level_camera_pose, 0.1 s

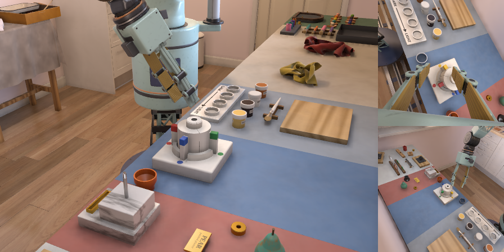R -19 390 933, 47 87 11, 55 -19 -82, 73. Base. Camera 558, 0 46 89, 100 0 0
R495597483547587511555481418073 B500500500

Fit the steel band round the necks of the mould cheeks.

R495600495568573506528481406073
